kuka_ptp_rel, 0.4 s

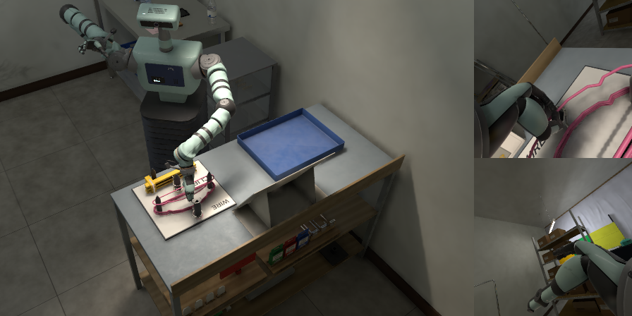R joints 26 133 24 141 -164 66 -23, 407 -179 1411, 80 60 -6, 54 -67 51, 81, tips 13 -10 103, 18 89 104, 3 90 105. L joints 83 43 -79 60 -142 74 -125, 687 235 915, -2 -8 -100, -87 -49 5, 0, tips 15 -32 90, 16 -44 91, 5 -37 53. Torso joints 251. Base. Camera 1881 590 2349, -71 -9 -69, -14 99 2

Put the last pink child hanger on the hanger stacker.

L: PTP_REL {A1 -3.74, A2 -3.23, A3 -2.13, A4 -2.17, A5 -5.57, A6 -4.91, A7 6.63}
